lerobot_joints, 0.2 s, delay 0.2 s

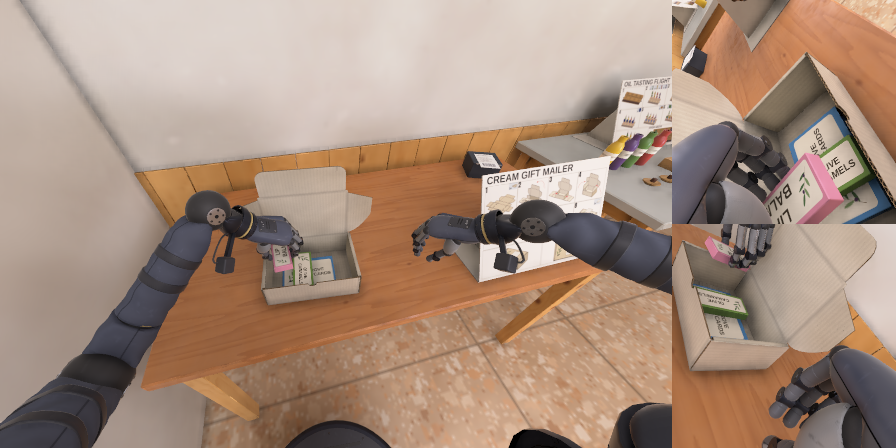R joints 62 85 -72 121 97 -35 -20, 459 -270 933, 14 15 -98, 65 73 20, 14, tips 15 32 125, 21 61 126, 4 61 126, -12 62 122, -27 63 109. L joints 41 23 -33 104 60 -86 -40, 530 72 902, 23 4 -97, -12 99 1, 40, tips 15 -18 124, 21 -74 125, 4 -73 126, -12 -70 122, -28 -70 109. Torso joints 664. Base. Head -8 44. Camera 132 -11 1380, 71 -10 -70, -14 -99 0
{"right_j1.pos": 61.5, "right_j2.pos": 84.6, "right_j3.pos": -72.1, "right_j4.pos": 121.1, "right_j5.pos": 97.3, "right_j6.pos": -35.1, "right_j7.pos": -20.1, "right_grip.pos": 14, "right_thumb_x.pos": 14.8, "right_thumb_y.pos": 32.3, "right_thumb_z.pos": 124.9, "right_index_x.pos": 21.2, "right_index_y.pos": 61.0, "right_index_z.pos": 125.6, "right_middle_x.pos": 4.4, "right_middle_y.pos": 60.9, "right_middle_z.pos": 125.6, "right_ring_x.pos": -12.4, "right_ring_y.pos": 61.6, "right_ring_z.pos": 121.6, "right_little_x.pos": -27.3, "right_little_y.pos": 63.4, "right_little_z.pos": 109.3, "left_j1.pos": 40.6, "left_j2.pos": 23.4, "left_j3.pos": -33.3, "left_j4.pos": 104.0, "left_j5.pos": 59.6, "left_j6.pos": -86.1, "left_j7.pos": -40.2, "left_grip.pos": 42, "left_thumb_x.pos": 15.2, "left_thumb_y.pos": -18.5, "left_thumb_z.pos": 124.3, "left_index_x.pos": 20.8, "left_index_y.pos": -73.6, "left_index_z.pos": 125.5, "left_middle_x.pos": 4.4, "left_middle_y.pos": -73.3, "left_middle_z.pos": 125.5, "left_ring_x.pos": -12.1, "left_ring_y.pos": -69.9, "left_ring_z.pos": 121.7, "left_little_x.pos": -28.0, "left_little_y.pos": -69.9, "left_little_z.pos": 109.2, "t1.pos": 664.3, "forward.pos": 0.0, "left.pos": 0.0, "turn_left.pos": 0.0, "pan.pos": -7.9, "tilt.pos": 44.0}

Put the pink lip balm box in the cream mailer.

{"right_j1.pos": 61.5, "right_j2.pos": 84.6, "right_j3.pos": -72.1, "right_j4.pos": 121.1, "right_j5.pos": 97.3, "right_j6.pos": -35.1, "right_j7.pos": -20.1, "right_grip.pos": 14, "right_thumb_x.pos": 14.8, "right_thumb_y.pos": 32.3, "right_thumb_z.pos": 124.9, "right_index_x.pos": 21.2, "right_index_y.pos": 61.2, "right_index_z.pos": 125.6, "right_middle_x.pos": 4.4, "right_middle_y.pos": 60.3, "right_middle_z.pos": 125.2, "right_ring_x.pos": -12.4, "right_ring_y.pos": 61.6, "right_ring_z.pos": 121.7, "right_little_x.pos": -27.3, "right_little_y.pos": 63.2, "right_little_z.pos": 109.2, "left_j1.pos": 39.2, "left_j2.pos": 19.4, "left_j3.pos": -38.1, "left_j4.pos": 99.5, "left_j5.pos": 57.8, "left_j6.pos": -80.7, "left_j7.pos": -47.0, "left_grip.pos": 26, "left_thumb_x.pos": 15.2, "left_thumb_y.pos": -31.5, "left_thumb_z.pos": 122.4, "left_index_x.pos": 20.8, "left_index_y.pos": -66.6, "left_index_z.pos": 124.4, "left_middle_x.pos": 4.2, "left_middle_y.pos": -67.3, "left_middle_z.pos": 123.5, "left_ring_x.pos": -12.0, "left_ring_y.pos": -69.5, "left_ring_z.pos": 121.7, "left_little_x.pos": -27.9, "left_little_y.pos": -69.7, "left_little_z.pos": 109.2, "t1.pos": 664.3, "forward.pos": 0.0, "left.pos": 0.0, "turn_left.pos": 0.0, "pan.pos": -7.9, "tilt.pos": 44.0}
